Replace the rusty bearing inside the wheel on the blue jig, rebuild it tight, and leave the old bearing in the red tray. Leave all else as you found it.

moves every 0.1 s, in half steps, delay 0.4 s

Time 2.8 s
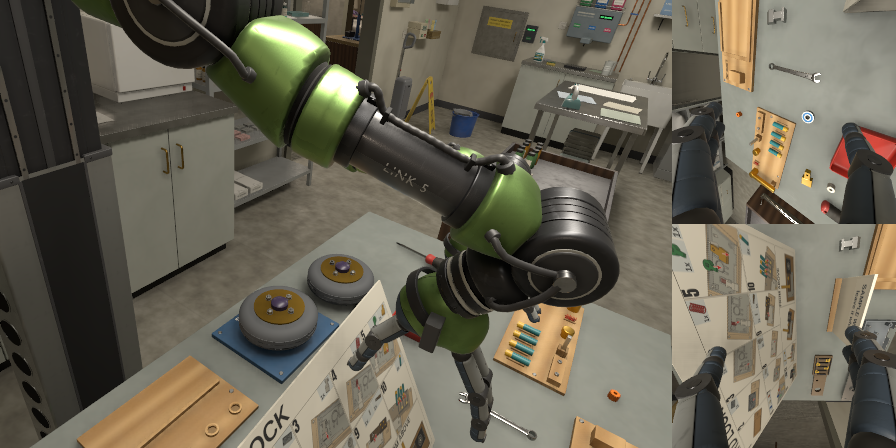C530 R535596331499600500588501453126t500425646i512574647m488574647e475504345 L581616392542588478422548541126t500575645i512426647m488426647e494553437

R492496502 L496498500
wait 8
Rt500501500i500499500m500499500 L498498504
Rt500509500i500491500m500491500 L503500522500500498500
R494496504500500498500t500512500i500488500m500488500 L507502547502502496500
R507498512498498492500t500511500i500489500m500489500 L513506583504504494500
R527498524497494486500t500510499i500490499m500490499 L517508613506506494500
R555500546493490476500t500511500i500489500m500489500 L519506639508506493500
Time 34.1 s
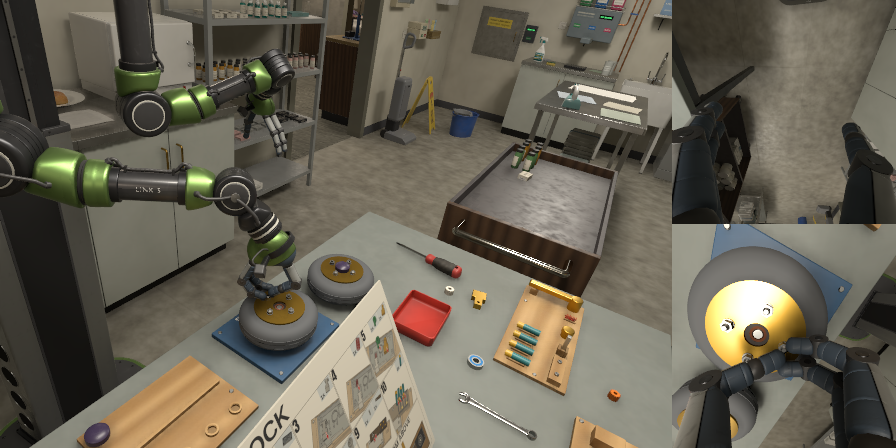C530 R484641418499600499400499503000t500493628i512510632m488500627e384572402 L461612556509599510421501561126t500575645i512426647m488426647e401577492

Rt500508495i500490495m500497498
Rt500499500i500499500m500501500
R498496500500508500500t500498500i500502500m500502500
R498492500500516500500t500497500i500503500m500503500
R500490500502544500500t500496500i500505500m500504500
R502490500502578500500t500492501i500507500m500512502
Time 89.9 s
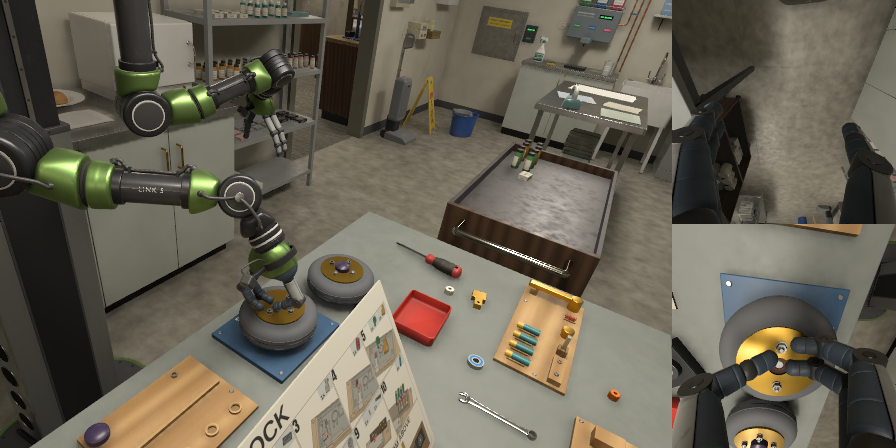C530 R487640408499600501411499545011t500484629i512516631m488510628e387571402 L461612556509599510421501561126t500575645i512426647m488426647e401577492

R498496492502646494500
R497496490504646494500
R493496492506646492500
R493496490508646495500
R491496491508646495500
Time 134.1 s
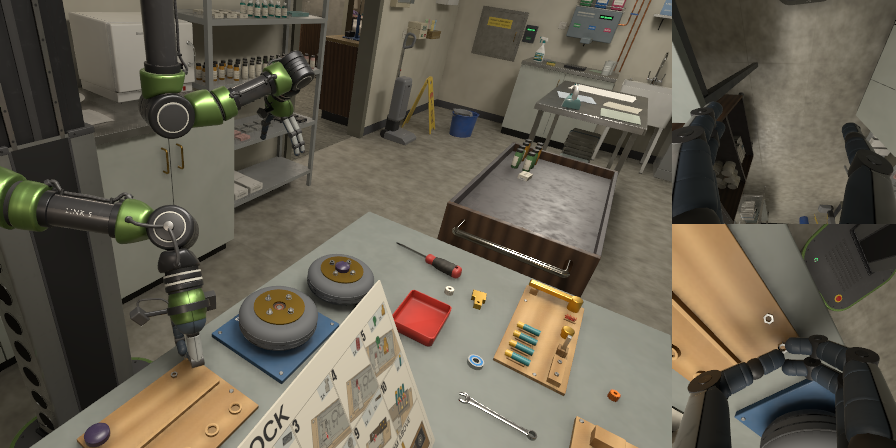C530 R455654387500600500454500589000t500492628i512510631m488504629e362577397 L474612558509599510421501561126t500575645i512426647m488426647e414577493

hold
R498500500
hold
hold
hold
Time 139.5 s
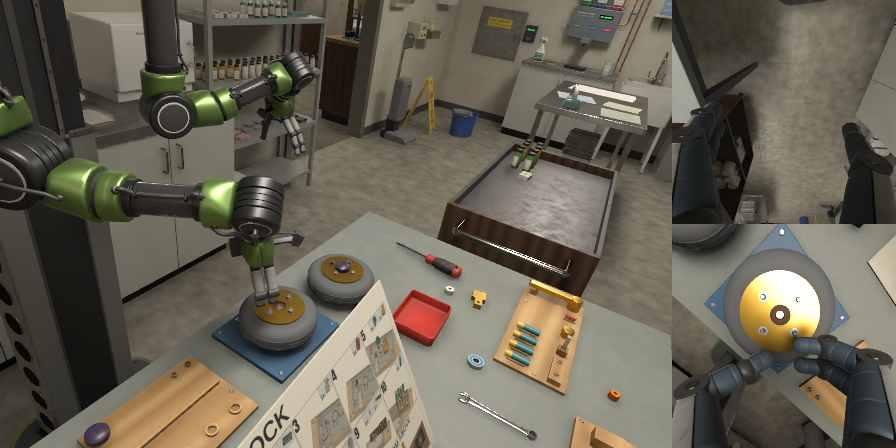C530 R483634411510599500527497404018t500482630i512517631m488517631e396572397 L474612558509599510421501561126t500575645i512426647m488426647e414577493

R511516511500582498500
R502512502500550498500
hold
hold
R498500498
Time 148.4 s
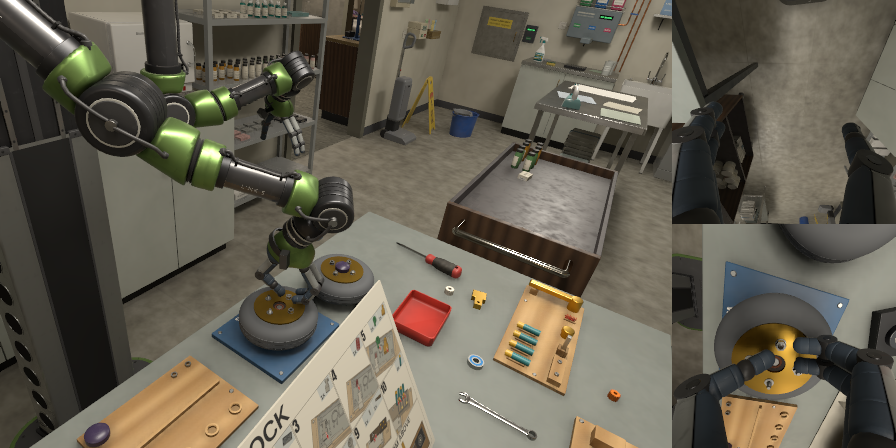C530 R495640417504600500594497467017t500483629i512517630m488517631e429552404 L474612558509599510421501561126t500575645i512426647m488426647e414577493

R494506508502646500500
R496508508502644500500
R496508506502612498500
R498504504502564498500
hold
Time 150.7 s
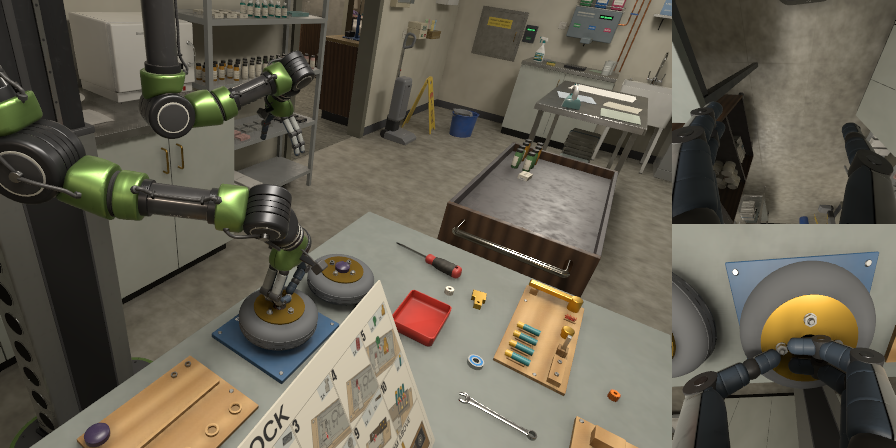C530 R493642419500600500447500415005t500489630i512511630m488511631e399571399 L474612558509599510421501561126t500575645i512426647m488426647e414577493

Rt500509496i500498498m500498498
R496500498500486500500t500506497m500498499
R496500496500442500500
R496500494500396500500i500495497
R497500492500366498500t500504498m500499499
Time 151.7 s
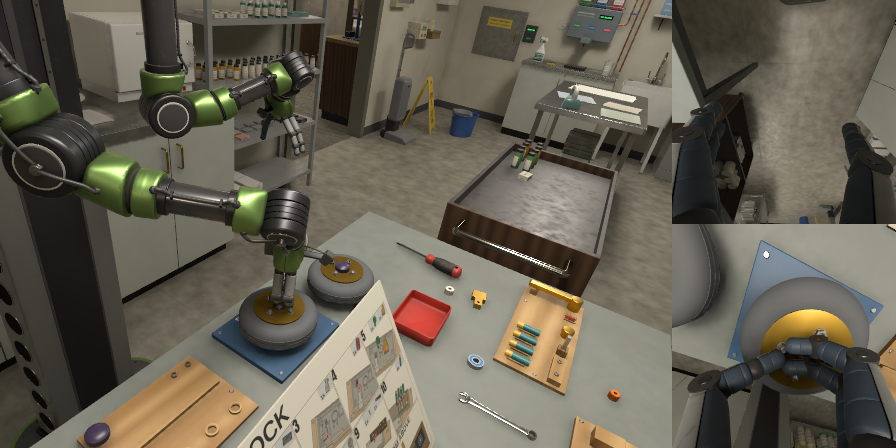C530 R493641418501600499503499400000t500492628i512510631m488505629e407568399 L474612558509599510421501561126t500575645i512426647m488426647e414577493

R504500498494350498500
R504500500492350498500
R504500500492350500500
R502500502492350502500
R502500504492350502500
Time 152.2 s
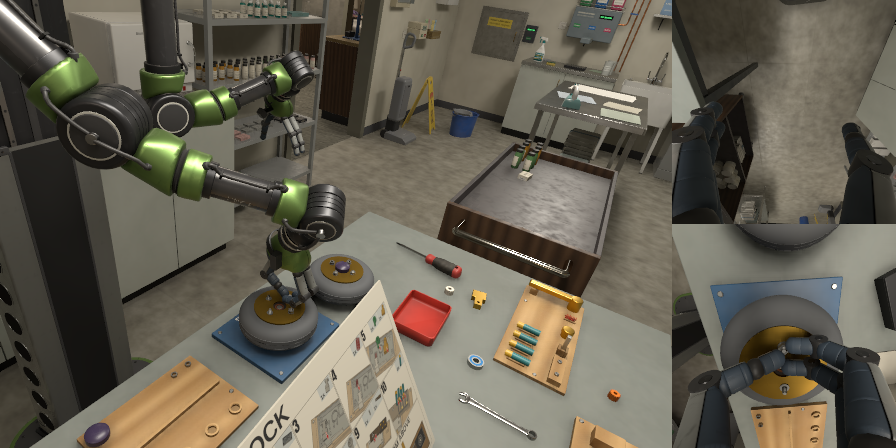C530 R494641417505600501590496457000t500492628i512510631m488504629e425555402 L474612558509599510421501561126t500575645i512426647m488426647e414577493

R502500504492350503500
R500500506492350503500
R498500506492350503500
R496500508494350504500
R496500506496350502500
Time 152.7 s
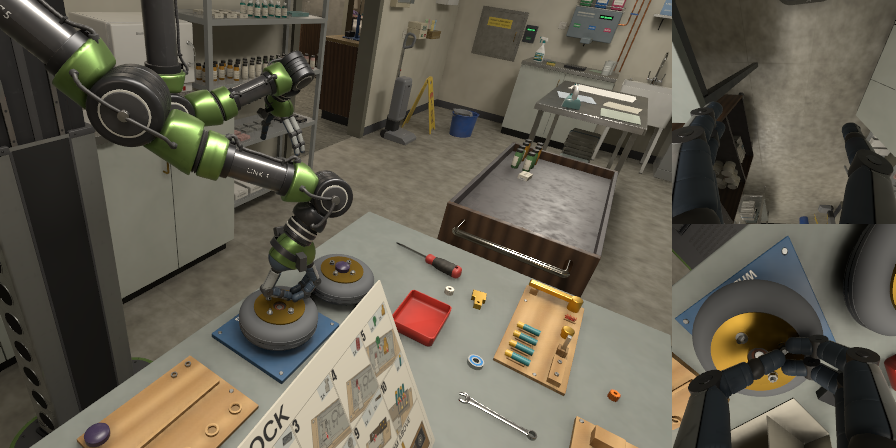C530 R496641418504600502580495560000t500492628i512510631m488504629e431549410 L474612558509599510421501561126t500575645i512426647m488426647e414577493

R494500506496350500500
R492500505498350500500i500492496
R490500505498348498500
R490500503498352498500
R490500501500362496500
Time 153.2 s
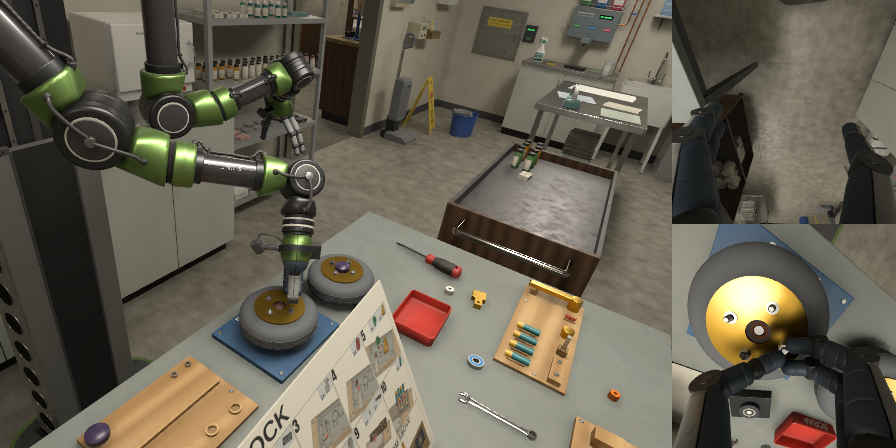C530 R496641419499600501483498599000t500492628i512510631m488504629e415561412 L474612558509599510421501561126t500575645i512426647m488426647e414577493

R490500499500372496500
R492500500500406496500
R494500498500446496500
hold
R498500500502494498500
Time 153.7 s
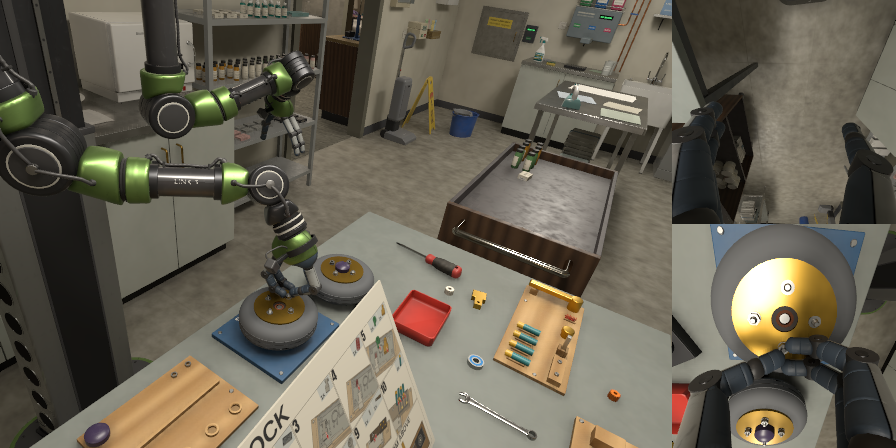C530 R495641420498600500406498533000t500492629i512510632m488504629e397571406 L474612558509599510421501561126t500575645i512426647m488426647e414577493

R498500500
hold
hold
R496500500500504500500t500503499i500495497
R498498500500514500500t500501500i500499500
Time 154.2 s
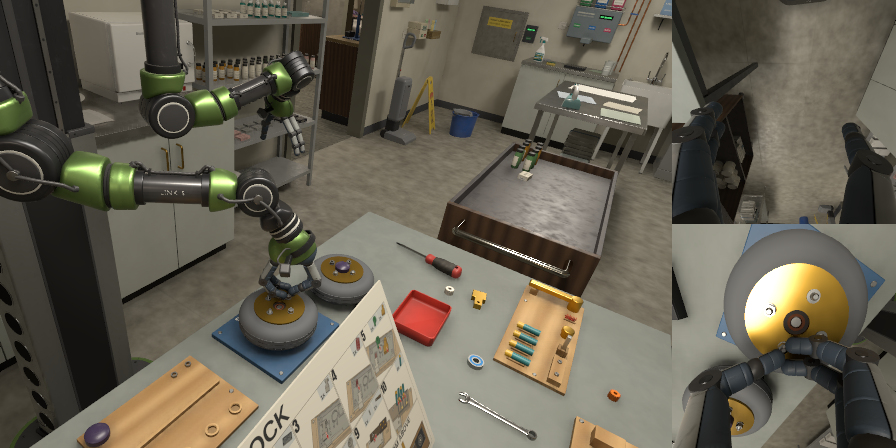C530 R494641420500600499400500500000t500492629i512510632m488504629e393573403 L474612558509599510421501561126t500575645i512426647m488426647e414577493

R498496500500546500500t500499500i500501500m500501500
R500494498500582500500t500497500i500503500m500503500
R502492498500614500500t500496500i500504500m500504500
R506490498500632500500t500494500i500506500m500508501
R508490497500642498500t500492500i500506499m500510501
R506492494498646498500i500504499
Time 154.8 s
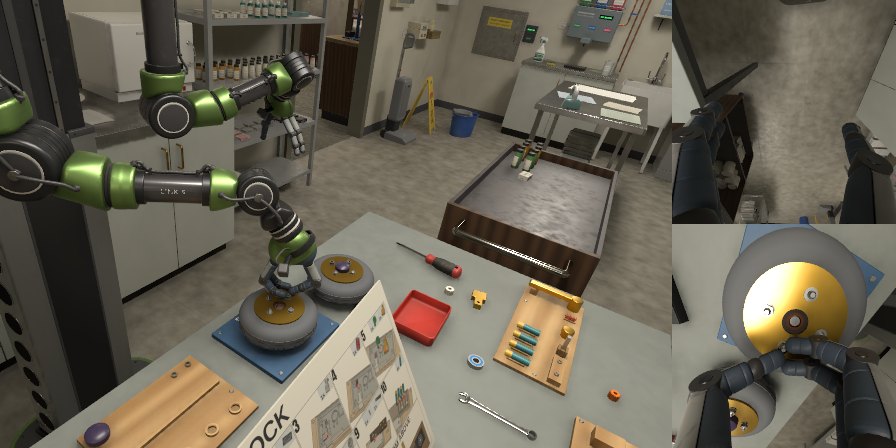C530 R494641420500600500400500509000t500492629i512510632m488504629e393573404 L474612558509599510421501561126t500575645i512426647m488426647e414577493

R504496492498646498500m500506501
R502496492500646500500
R500496492500646498500
R498496492502646498500
R495496490502646498500
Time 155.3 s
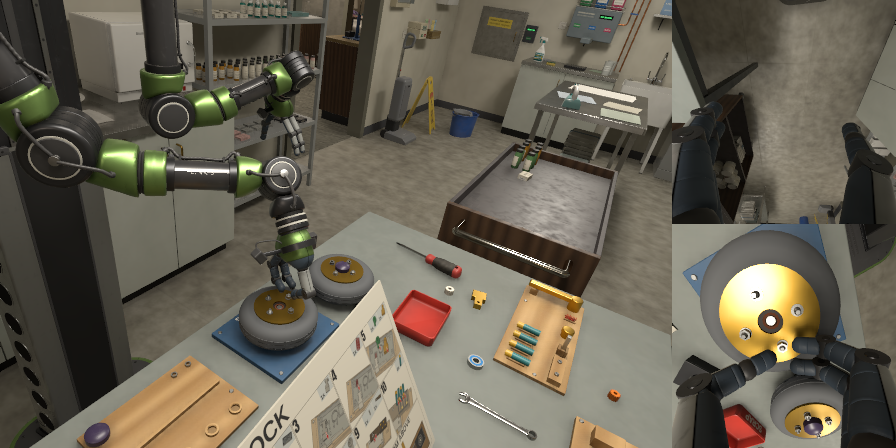C530 R495640420500600501448499586015t500483629i512517631m488514629e405568410 L474612558509599510421501561126t500575645i512426647m488426647e414577493

R493496490504646498500
R491496491504646500500
R490496493504646500500
R490498493504646502500
R490498495506646502500
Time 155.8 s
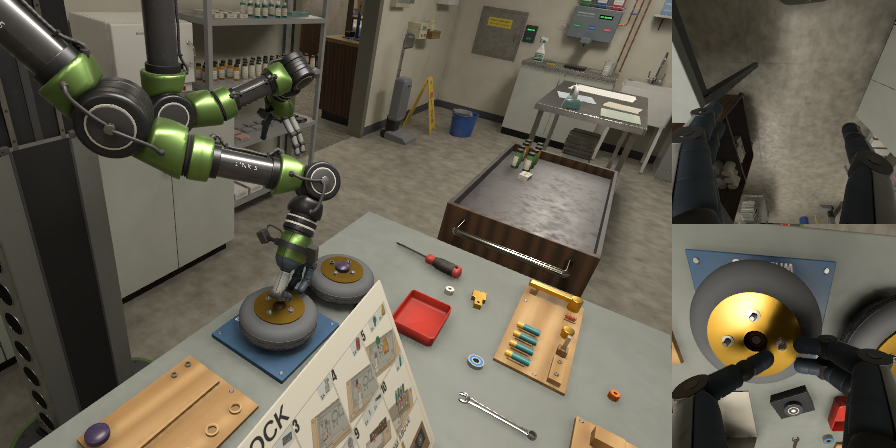C530 R496640418503600501551498586018t500482629i512517631m488517630e424554413 L474612558509599510421501561126t500575645i512426647m488426647e414577493

R490498497506646502500
R488498499506646502500
R488498501504646504500
R488498503504648504500
R490498505504648504500
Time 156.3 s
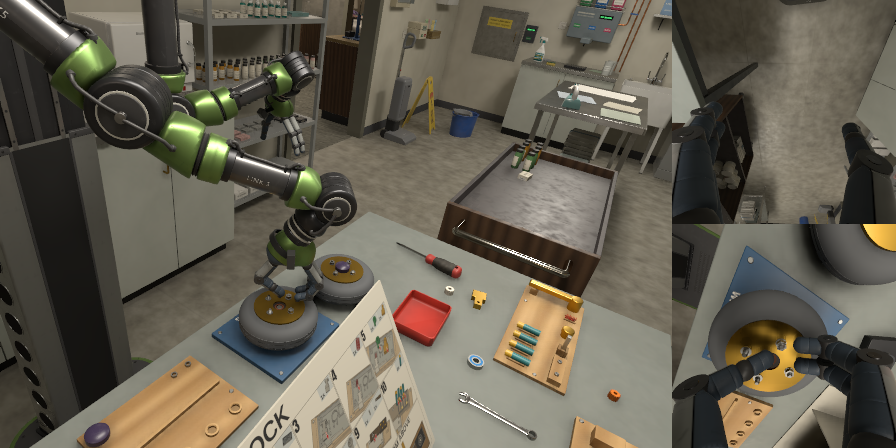C530 R495640417504600500600496495018t500482629i512517631m488517630e431549406 L474612558509599510421501561126t500575645i512426647m488426647e414577493

R492502507504646502500
R494504508502646502500
R496508508502646500500
R496506506502616498500
R498504504502570498500
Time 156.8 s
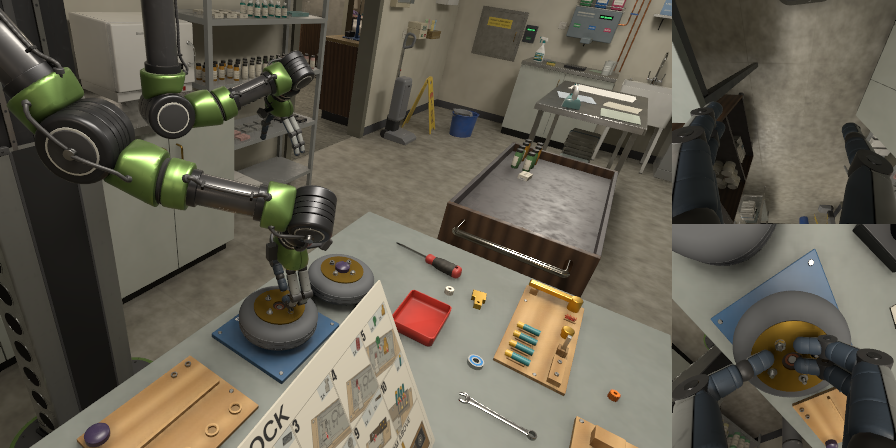C530 R493640418501600499542499409018t500482629i512517631m488517630e416562399 L474612558509599510421501561126t500575645i512426647m488426647e414577493

R498500502500528498500
hold
hold
hold
Rt500504501i500495500m500496501
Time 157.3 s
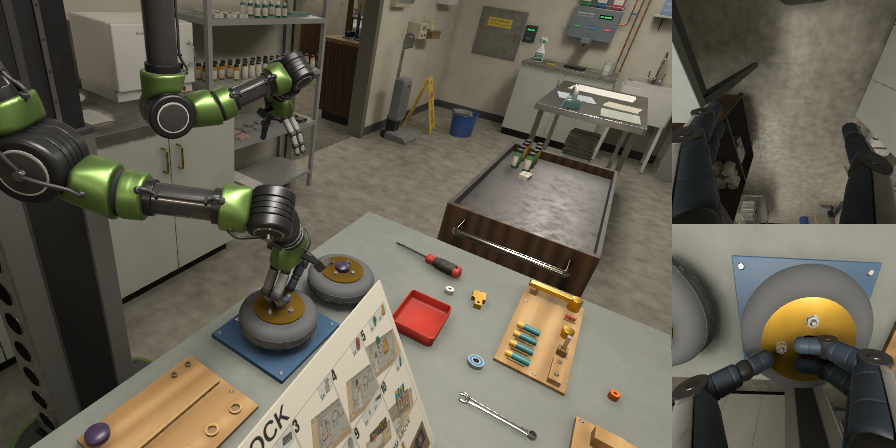C530 R493641419500600500453500412018t500482629i512517631m488517630e400571399 L474612558509599510421501561126t500575645i512426647m488426647e414577493

hold
Rt500505500i500495500m500495500
Rt500505500i500495500m500495500
Rt500505500i500495500m500495500
Rt500505500i500495500m500495500
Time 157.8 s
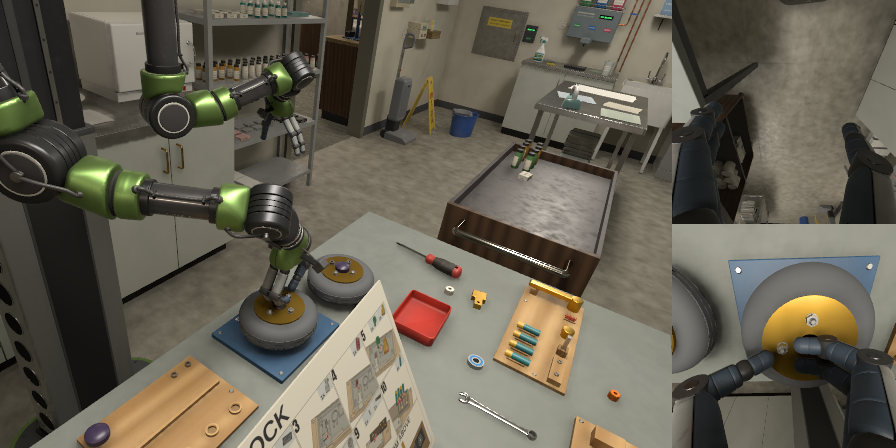C530 R493641419500600500450500413017t500482629i512517631m488516630e399571399 L474612558509599510421501561126t500575645i512426647m488426647e414577493

Rt500505500i500495500m500495500
Rt500501499i500499499m500499499
Rt500502498i500498498m500499499
Rt500503497i500497497m500499498
R498500498500488500500i500496498m500498499
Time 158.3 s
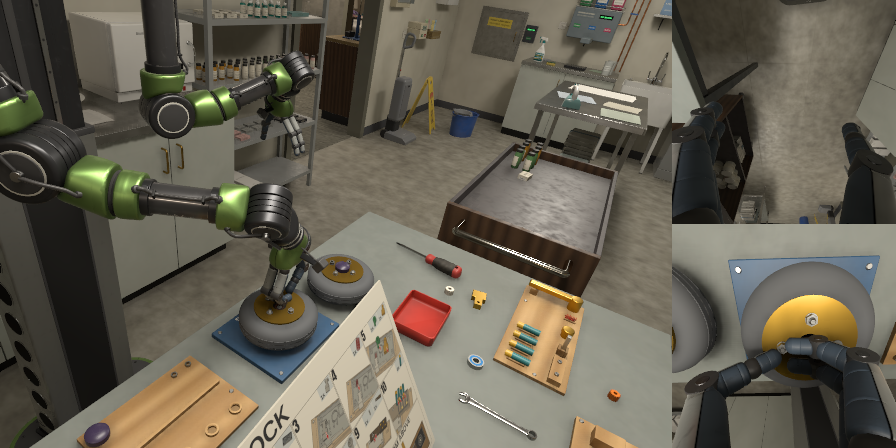C530 R493641419500600500450500413002t500489630i512509631m488509631e399571399 L474612558509599510421501561126t500575645i512426647m488426647e414577493

R496500496500446500500t500504498i500495498m500497499
R496502494500400500500t500505497i500494497
R498502492500368498500m500498499
R500502492500356498500
R500500492500354496500t500505498
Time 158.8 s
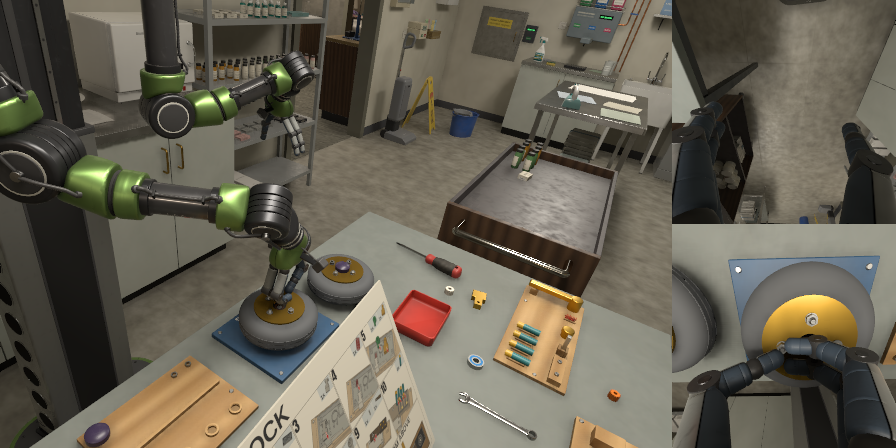C530 R493641419500600500452500413000t500491629i512509631m488506629e399571399 L474612558509599510421501561126t500575645i512426647m488426647e414577493

R500500494498352496500
R502500494498352496500
R502500496496352498500
R502500498494352498500
R504500498492352498500
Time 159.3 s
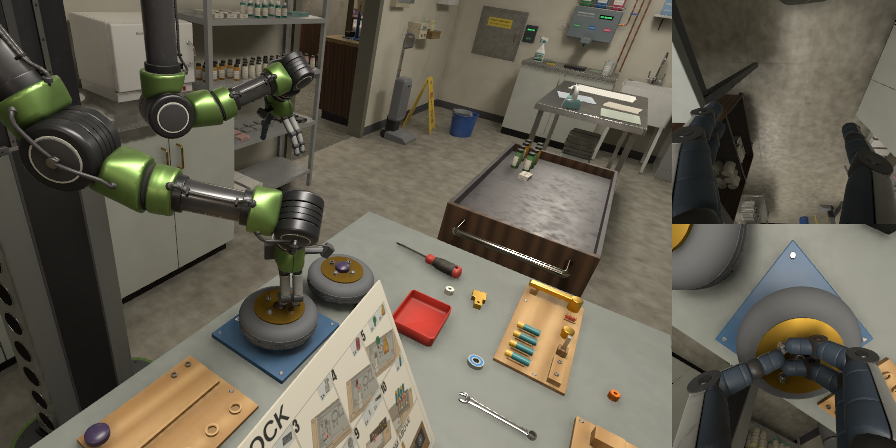C530 R493641418502600500536499407000t500492628i512510631m488504628e415563399 L474612558509599510421501561126t500575645i512426647m488426647e414577493

R504500500492352498500
R502500502490352499500
R502500502490352501500
R502500504490352501500
R500500506492352503500
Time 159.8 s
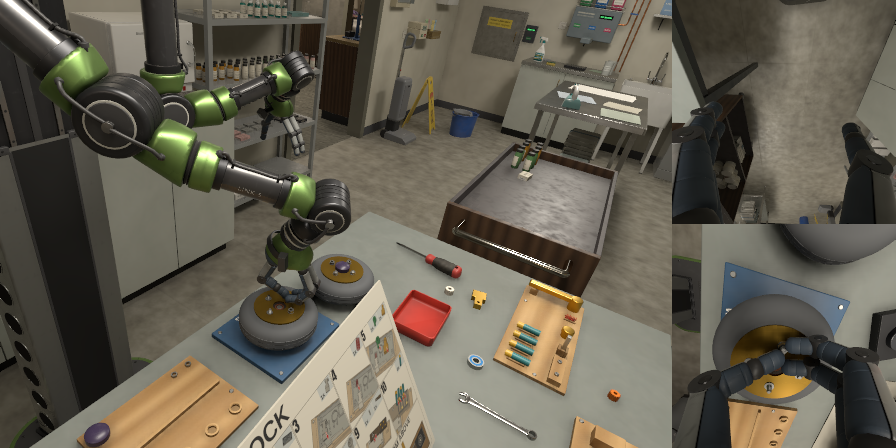C530 R495641417506600502599495489000t500492628i512510631m488504628e430551405 L474612558509599510421501561126t500575645i512426647m488426647e414577493

R500500506494352504500t500504498i500492496
R498500506494350504500
R496502506496350502500
R494502506496350500500
R492500505498352498500
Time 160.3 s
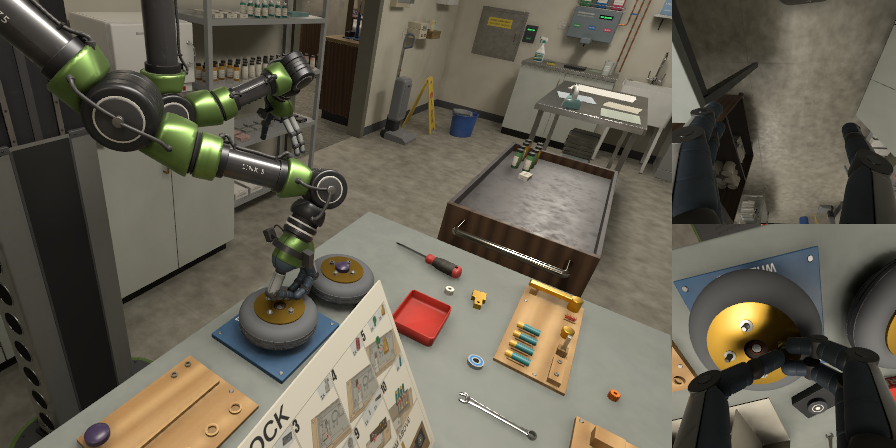C530 R496641418503600502556497583000t500492628i512510631m488504628e426553412 L474612558509599510421501561126t500575645i512426647m488426647e414577493

R492500503498352496500
R490500503500354496500
R490500501500362496500
R490500499500372496500
R494500500500402494500
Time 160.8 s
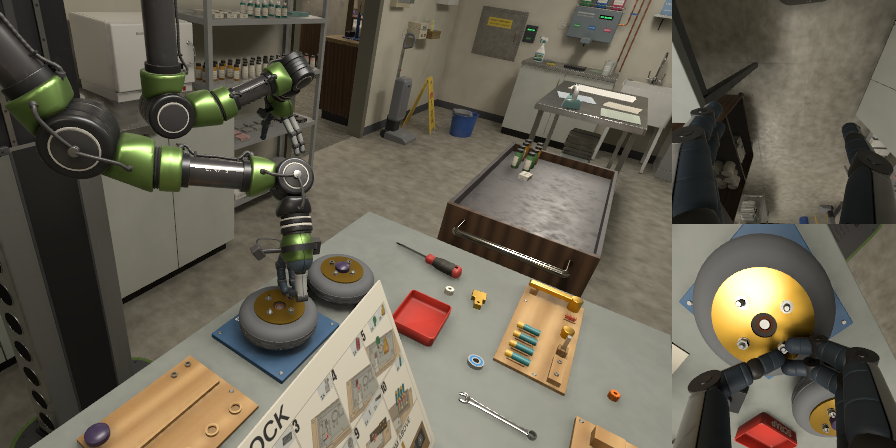C530 R496641420498600501453498588000t500492628i512510631m488504628e407566410 L474612558509599510421501561126t500575645i512426647m488426647e414577493

R496500498500442494500
hold
hold
R498500500
hold
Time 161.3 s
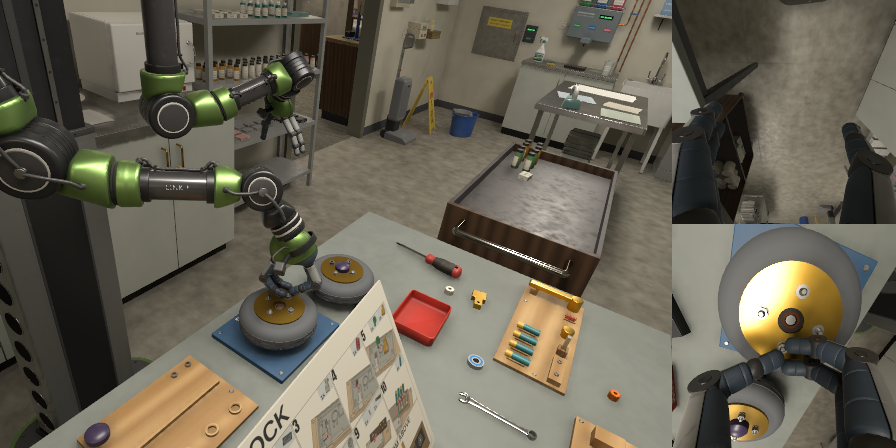C530 R494641420499600499401499510000t500492628i512509631m488504628e394573404 L474612558509599510421501561126t500575645i512426647m488426647e414577493

Rt500503499i500494497
R496500500502504500500t500501500i500498499
R498500500500516500500t500499500i500501500m500501500
R498498500500552502500t500497500i500503500m500503500
R502494500500588502500t500496500i500504500m500504500
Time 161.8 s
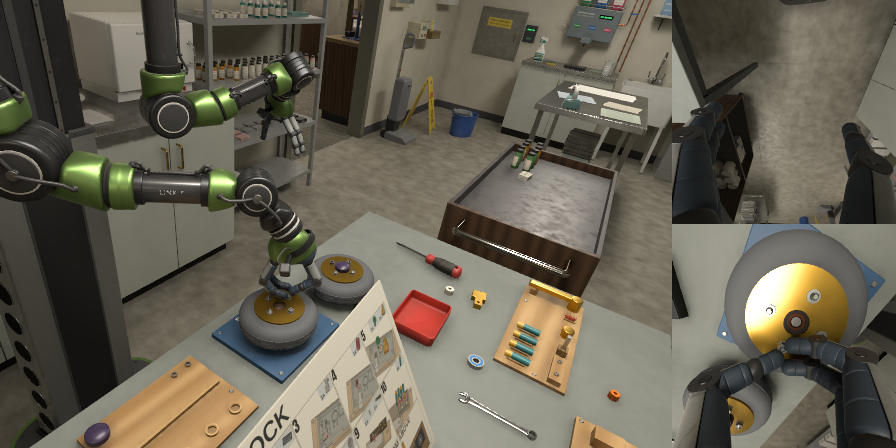C530 R494641420500600499400500500000t500492629i512509631m488504628e392573403 L474612558509599510421501561126t500575645i512426647m488426647e414577493

R504492498500618500500t500494500i500505500m500506500
R506492496500636498500t500491501i500506500m500510502
R506492496498644498500t500494501
R506494494498648498500
R504494494498650498500i500501499m500503501
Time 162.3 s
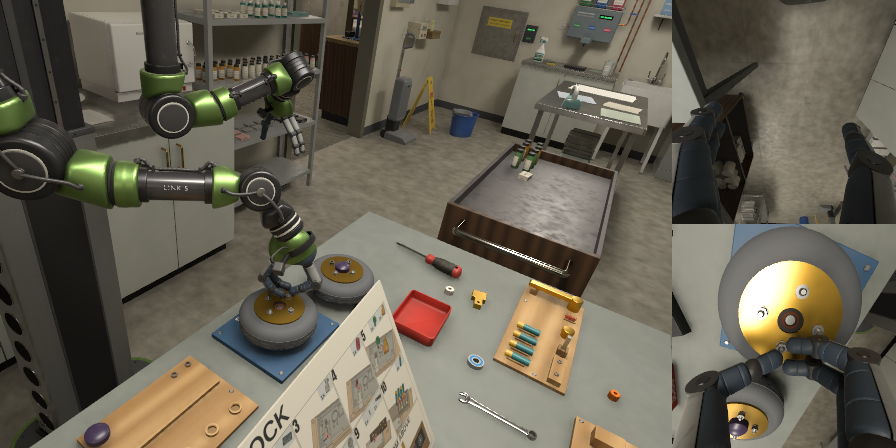C530 R494641420499600500403499524002t500489628i512512631m488506628e394572405 L474612558509599510421501561126t500575645i512426647m488426647e414577493

R502496492500650498500
R500496492502650498500
R497496490502648498500m500501500
R495496490502648498500
R493496490504648498500
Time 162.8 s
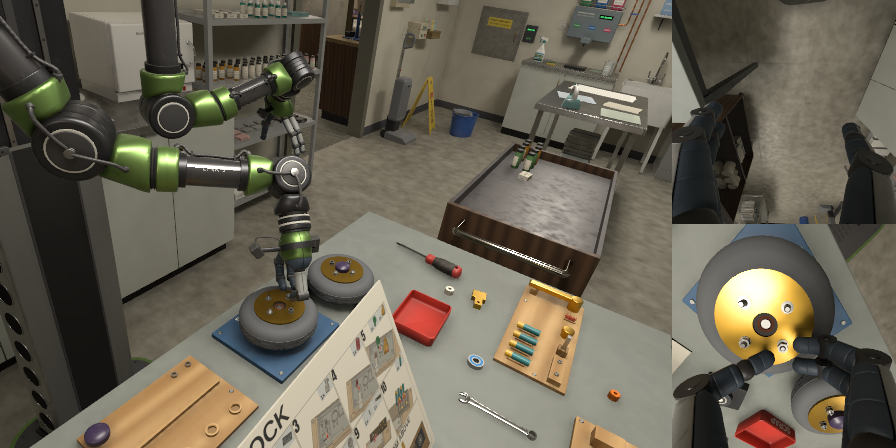C530 R496640420500600501472499596017t500482629i512517631m488515630e410565411 L474612558509599510421501561126t500575645i512426647m488426647e414577493

R493496492504650500500
R490496493506650500500
R490496495506648502500
R488498495506648502500
R488498497504648504500
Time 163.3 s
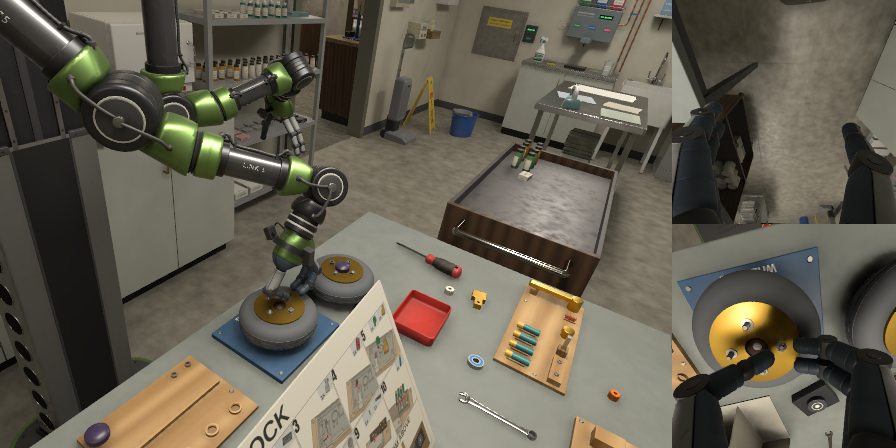C530 R496640418503600501573497568017t500482629i512517631m488517631e428551412 L474612558509599510421501561126t500575645i512426647m488426647e414577493

R486500499504650504500
R488498503504650504500
R490498505504650502500
R492498505504648502500
R492502507502648502500
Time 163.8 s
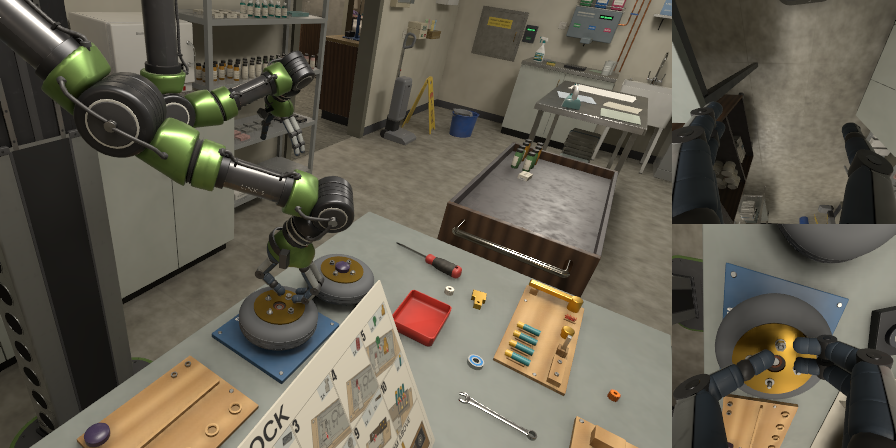C530 R495640417503600500594497466018t500482629i512517631m488517631e429552404 L474612558509599510421501561126t500575645i512426647m488426647e414577493

R494504506502648500500
R496508508502648500500
R498506506502614498500
R498502504502566496500
hold
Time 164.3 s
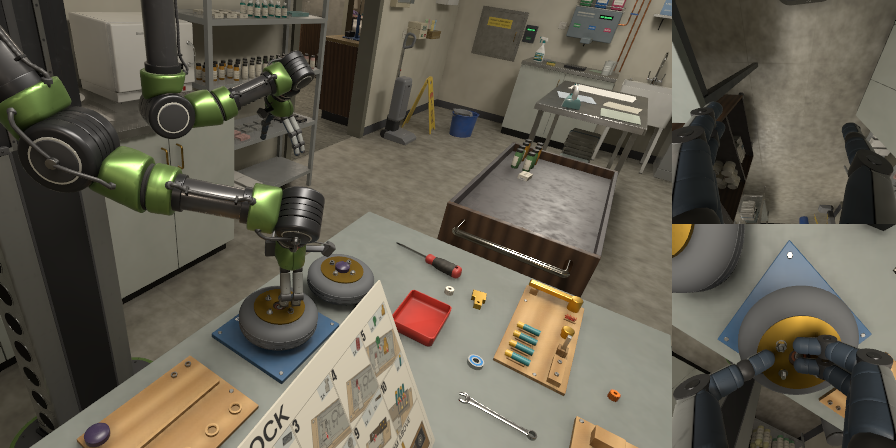C530 R493640418500600499512499401018t500482629i512517631m488517631e410566399 L474612558509599510421501561126t500575645i512426647m488426647e414577493

R498500500
hold
hold
hold
Rt500502500i500498500m500498500
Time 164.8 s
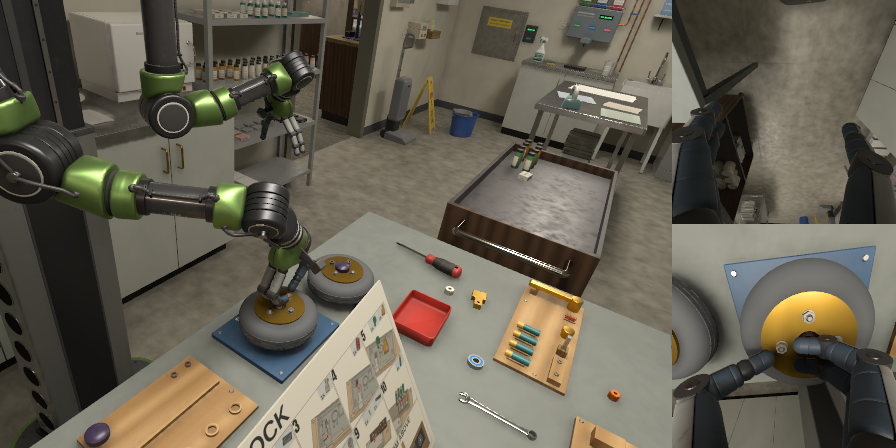C530 R493641419500600500443500418018t500482629i512517631m488517631e397572400 L474612558509599510421501561126t500575645i512426647m488426647e414577493

Rt500505500i500495500m500495500
hold
Rt500505500i500495500m500495500
Rt500505500i500495500m500495500
Rt500505500i500495500m500495500
Rt500505500i500495500m500495500
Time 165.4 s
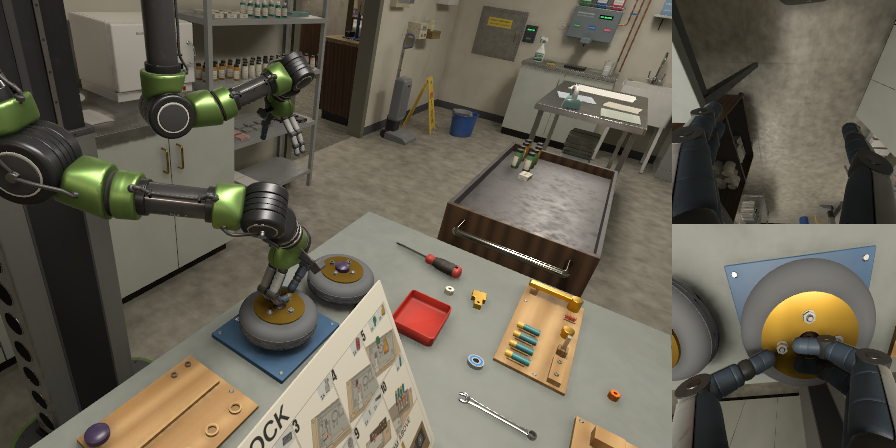C530 R493641420501600500443500418014t500484629i512516631m488515631e397572400 L474612558509599510421501561126t500575645i512426647m488426647e414577493

Rt500499500i500499500m500495500
Rt500501499i500498499m500500499
Rt500503497i500497497m500499498
Rt500504498i500497498m500500499
R496500496500468502500t500504498
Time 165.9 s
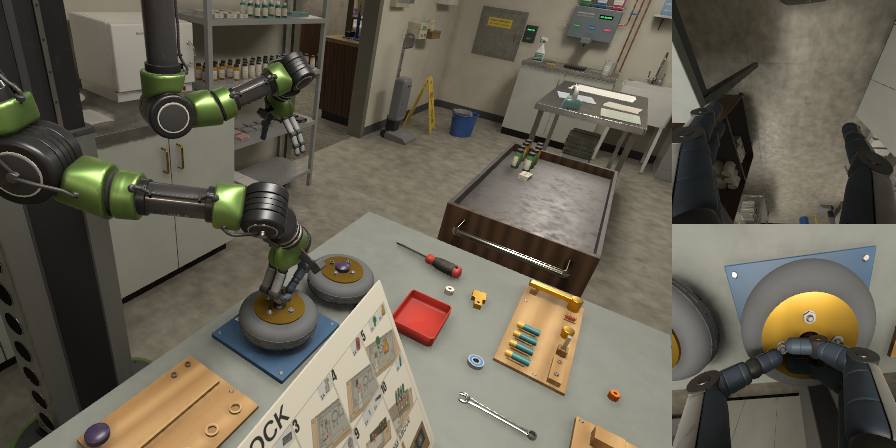C530 R493641420501600500443500418001t500491630i512510631m488508631e397572400 L474612558509599510421501561126t500575645i512426647m488426647e414577493

R496500494498424502500i500496498m500499500
R497500492500386500500t500504498
R499500490500368500500i500495497m500498499
R501500490500362498500t500505498i500494497
R500500492500360498500
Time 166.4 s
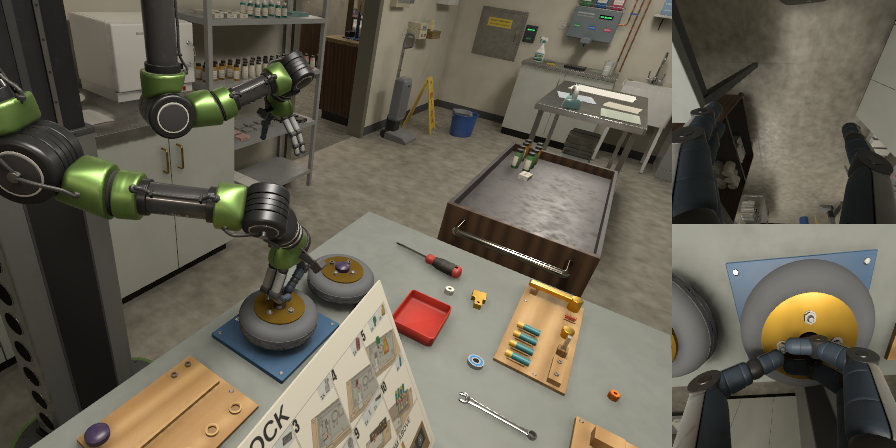C530 R493641419500600500451500413000t500492628i512510631m488506629e398571399 L474612558509599510421501561126t500575645i512426647m488426647e414577493

R500500494500360498500
R502500494498360498500
R502500496496362498500
R502500498496362498500
R502500498494360498500
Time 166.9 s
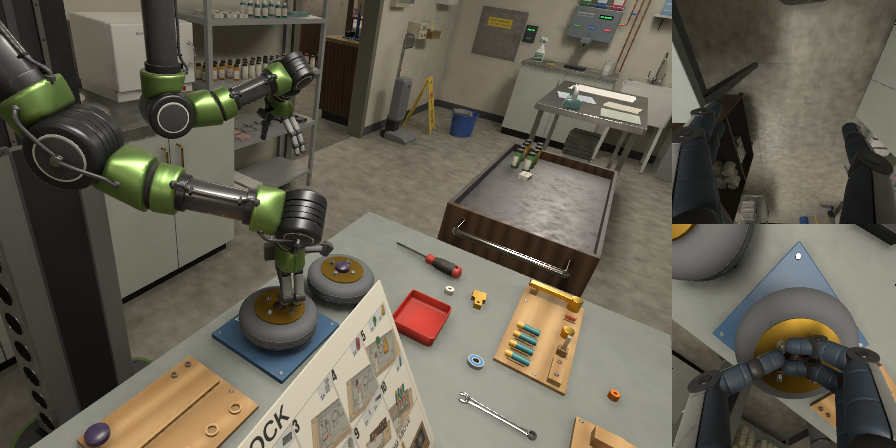C530 R493641418502600499543498410000t500492628i512510631m488504629e414563399 L474612558509599510421501561126t500575645i512426647m488426647e414577493

R502500500494360500500
R502500500492360500500
R502500502492360502500
R502500504492360502500
R500500506494360502500
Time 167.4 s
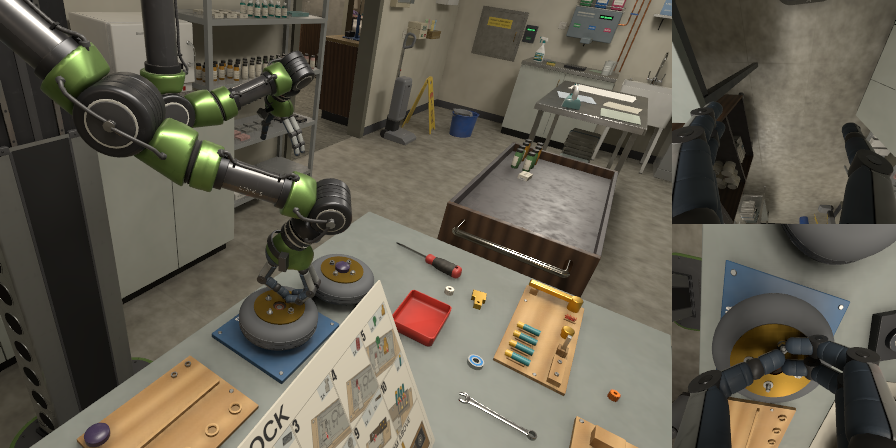C530 R495641417505600501599495490000t500492628i512510631m488504629e430551404 L474612558509599510421501561126t500575645i512426647m488426647e414577493

R500500506494360502500
R498500504494360502500
R496500504494360502500
R494500506496360502500
R494500506496360500500
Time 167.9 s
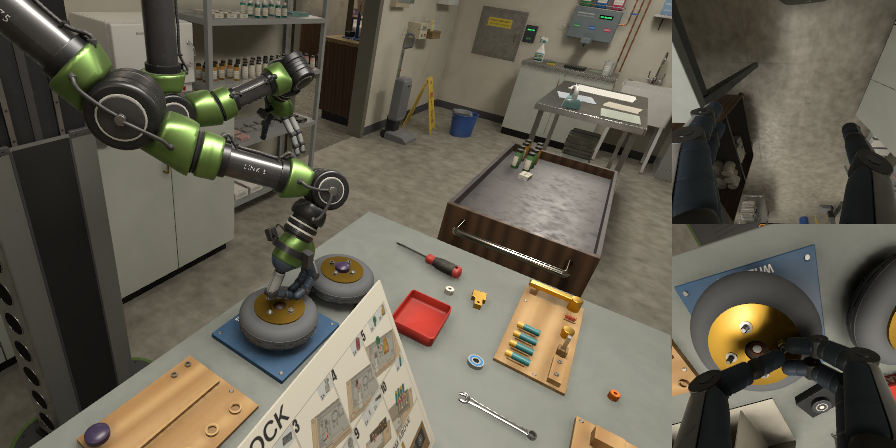C530 R496641418502600502560497580000t500492628i512510631m488504629e428551412 L474612558509599510421501561126t500575645i512426647m488426647e414577493

R492500505498360498500
R490500503498360498500
R490500503500360498500
R490500501500364496500
R490500499500370496500
